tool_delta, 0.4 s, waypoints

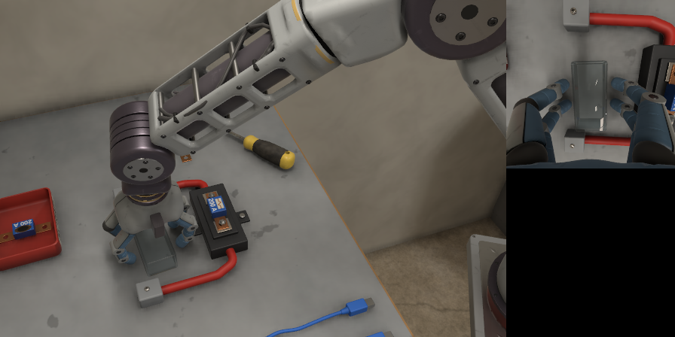R -155 693 550, -10 97 20, 92 1 40, 61, tips 18 -39 146, 18 38 147, -18 39 147, -18 -39 147. Base. Camera 715, 0 70 71, 100 0 0

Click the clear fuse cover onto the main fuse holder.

R500500500500500500488t500507500i500493500m500494500r500507500 B500500500
